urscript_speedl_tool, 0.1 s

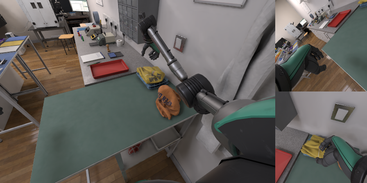R 60 298 653, -36 87 34, 89 22 40, 36, tips 15 21 125, 21 72 125, 4 72 125, -12 73 122, -28 75 109. L -505 337 221, -1 98 17, 10 18 -98, 27, tips 15 -26 125, 21 -67 125, 4 -68 125, -13 -68 121, -28 -70 109. Base. Head -25 42. Camera 1440, 1 68 73, 100 -1 0

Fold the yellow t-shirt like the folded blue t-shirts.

speedl(in_tool([0.036, -0.006, -0.003, -0.09, -0.29, -0.60]), a=5) # right
rq_move(160) # right
set_thumb([0.000, 0.000, 0.000]) # right
set_index([0.000, 0.000, 0.000]) # right
set_middle([0.000, 0.000, 0.000]) # right
set_ring([0.000, 0.000, 0.000]) # right
set_little([0.000, 0.000, 0.000]) # right
speedl(in_tool([0.000, 0.000, 0.000, 0.00, 0.00, 0.00]), a=5) # left
rq_move(183) # left
set_thumb([0.000, 0.000, 0.000]) # left
set_index([0.000, 0.000, 0.000]) # left
set_middle([0.000, 0.000, 0.000]) # left
set_ring([0.000, 0.000, 0.000]) # left
set_little([0.000, 0.000, 0.000]) # left
set_base([0.000, 0.000, 0.00])
set_head([0.00, 0.00])
